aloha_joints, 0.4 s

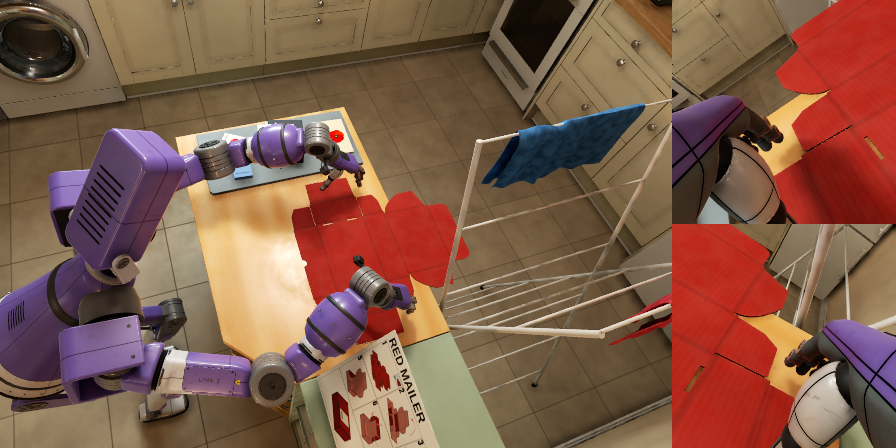R joints 114 27 -54 63 47 -84 35, 727 -201 853, -8 4 -100, 99 -14 -9, 96, tips 15 -12 123, 21 106 124, 4 106 125, -13 107 122. L joints 115 23 -48 54 49 -81 19, 741 191 861, -10 -5 -99, -99 3 10, 96, tips 15 12 123, 21 -106 124, 4 -106 125, -13 -107 122. Torso joints 244. Base. Camera 338 -519 1986, 26 45 -86, 94 -33 11
[2.015, 0.393, -0.830, 0.942, 0.862, -1.417, 0.334, 1.00, 0.015, 0.012, 0.123, 0.021, -0.106, 0.124, 0.004, -0.106, 0.125, -0.013, -0.107, 0.122, 1.998, 0.470, -0.934, 1.107, 0.824, -1.464, 0.603, 1.00, 0.015, -0.012, 0.123, 0.021, 0.106, 0.124, 0.004, 0.106, 0.125, -0.013, 0.107, 0.122, 0.244, 0.000, 0.000, 0.000]

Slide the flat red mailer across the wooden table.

[2.004, 0.387, -0.831, 0.925, 0.853, -1.390, 0.328, 1.00, 0.015, 0.012, 0.123, 0.021, -0.106, 0.124, 0.004, -0.106, 0.125, -0.013, -0.107, 0.122, 1.998, 0.468, -0.933, 1.106, 0.825, -1.464, 0.603, 1.00, 0.015, -0.012, 0.123, 0.021, 0.106, 0.124, 0.004, 0.106, 0.125, -0.013, 0.107, 0.122, 0.244, 0.000, 0.000, 0.000]
